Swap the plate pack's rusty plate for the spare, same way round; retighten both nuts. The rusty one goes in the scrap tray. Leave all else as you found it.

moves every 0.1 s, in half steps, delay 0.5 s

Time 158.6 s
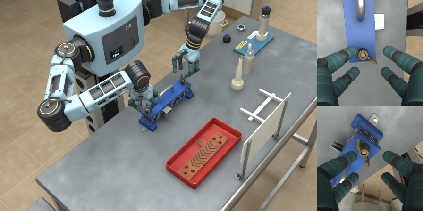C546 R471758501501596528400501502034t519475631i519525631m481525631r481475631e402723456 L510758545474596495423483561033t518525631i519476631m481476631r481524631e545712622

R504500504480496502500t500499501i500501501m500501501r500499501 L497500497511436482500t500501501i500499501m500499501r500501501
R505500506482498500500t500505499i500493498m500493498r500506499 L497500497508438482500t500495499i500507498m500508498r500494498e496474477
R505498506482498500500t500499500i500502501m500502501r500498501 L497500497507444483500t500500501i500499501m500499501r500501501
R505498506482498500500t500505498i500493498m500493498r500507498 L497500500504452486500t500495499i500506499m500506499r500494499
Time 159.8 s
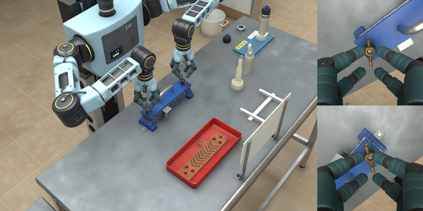C546 R474758502500600500400500498009t519486630i519511629m481510629r481490629e414719458 L510758544500600500403500478016t518517631i519484631m481484631r481516630e543702612

R497516503500462500500 L500526503499484501500
R498526504500462500500 L499530501500488500500
R498534504500472500500 L499532501
R497538503 L499530501
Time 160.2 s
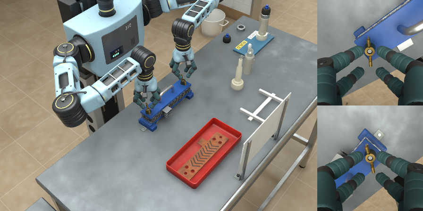C546 R474758502500600500400500497018t519483631i519517631m481517631r481483631e414719458 L510758544500600500403500477017t518517631i519483631m481483631r481517631e543703612

R497528500500494500500 L499522501
hold
R499504501
Rt500505500i500496500m500496500r500504500 Lt500495500i500504500m500505500r500496500
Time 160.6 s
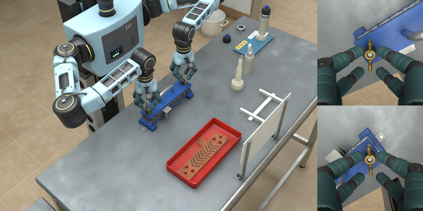C546 R474762502500600500403500477018t519483631i519517631m481517631r481483631e414721458 L510763544500600500405500470017t518517631i519483631m481483631r481517631e544704612

hold
Rt500505500m500496500 Lt500495500i500504500m500505500
Rt500505500i500496500m500496500r500504500 Lt500495500i500504500m500505500r500496500
Rt500505500i500496500m500496500r500504500 Lt500495500i500504500m500505500r500496500
